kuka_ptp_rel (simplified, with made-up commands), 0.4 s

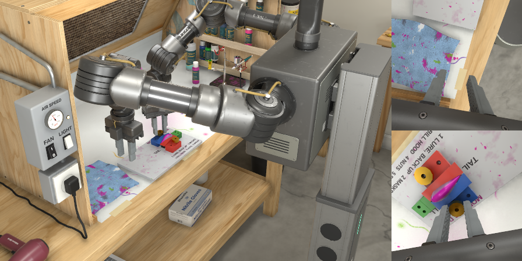R joints 102 -5 -132 80 -49 19 -149, 557 -37 58, 0 0 -100, 57 82 0, 24. L joints 109 32 -117 112 -69 9 71, 493 240 145, 0 0 -100, -99 10 0, 35. Torso joints 726. Base. Camera -316 1232 1025, 42 -73 -53, -87 -49 -1

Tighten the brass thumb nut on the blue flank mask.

R: PTP_REL {A1 -4.80, A2 2.77, A3 10.26, A4 -2.31, A5 -11.05, A6 -5.30, A7 45.04}
R: GRIP(15.1)
L: PTP_REL {A1 0.02, A2 0.05, A3 0.01, A4 0.11, A5 0.00, A6 -0.04, A7 0.05}
